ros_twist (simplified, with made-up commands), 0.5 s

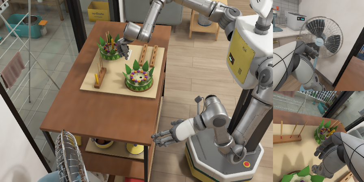R 700 -258 170, -6 11 -99, 40 -91 -13, 25, tips 15 30 134, 26 71 135, 7 72 136, -10 43 71. L 600 341 228, 50 -53 -68, -78 -62 -9, 104, tips 9 10 133, 25 -112 135, 7 -113 135, -11 -113 131. Camera 792 961 1155, -9 -68 -73, -99 16 -3

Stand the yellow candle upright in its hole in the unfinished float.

right_twist: {linear: {x: 0.107, y: 0.040, z: 0.025}, angular: {x: -0.20, y: -0.16, z: 0.65}}
right_gripper: {position: 0.025}
right_thumb: {thumb_x: 0.000, thumb_y: 0.000, thumb_z: 0.000}
right_index: {index_x: 0.000, index_y: 0.000, index_z: 0.000}
right_middle: {middle_x: 0.000, middle_y: 0.000, middle_z: 0.000}
right_ring: {ring_x: 0.000, ring_y: 0.000, ring_z: 0.000}
left_twist: {linear: {x: 0.000, y: 0.000, z: 0.000}, angular: {x: 0.00, y: 0.00, z: 0.00}}
left_gripper: {position: 0.104}
left_thumb: {thumb_x: 0.000, thumb_y: 0.000, thumb_z: 0.000}
left_index: {index_x: 0.000, index_y: 0.000, index_z: 0.000}
left_middle: {middle_x: 0.000, middle_y: 0.000, middle_z: 0.000}
left_ring: {ring_x: 0.000, ring_y: 0.000, ring_z: 0.000}
